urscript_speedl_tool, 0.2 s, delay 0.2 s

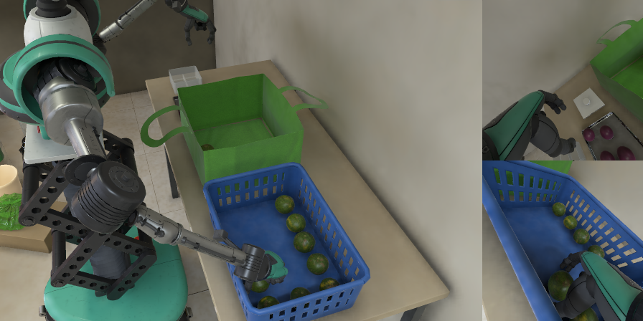R 41 962 632, -17 99 1, 68 11 73, 69, tips 15 5 125, 24 89 126, 6 89 125, -10 40 66, -22 39 59. L -152 722 1476, -1 100 -1, -96 -1 -29, 57, tips 15 -11 124, 24 -82 126, 6 -83 125, -10 -41 66, -21 -40 59. Base. Camera 990, 0 66 75, 100 0 0

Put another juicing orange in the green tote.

speedl(in_tool([0.000, 0.000, 0.000, 0.00, 0.00, 0.00]), a=5) # right
rq_move(86) # right
set_thumb([-0.001, 0.026, 0.000]) # right
set_index([0.000, -0.026, 0.000]) # right
set_middle([0.000, -0.025, 0.000]) # right
set_ring([0.000, 0.000, 0.000]) # right
set_little([0.000, 0.000, 0.000]) # right
speedl(in_tool([0.000, 0.000, 0.000, 0.00, 0.00, 0.00]), a=5) # left
rq_move(104) # left
set_thumb([0.000, 0.000, 0.000]) # left
set_index([0.000, 0.000, 0.000]) # left
set_middle([0.000, 0.000, 0.000]) # left
set_ring([0.000, 0.000, 0.000]) # left
set_little([0.000, 0.000, 0.000]) # left
set_base([0.000, 0.000, 0.00])
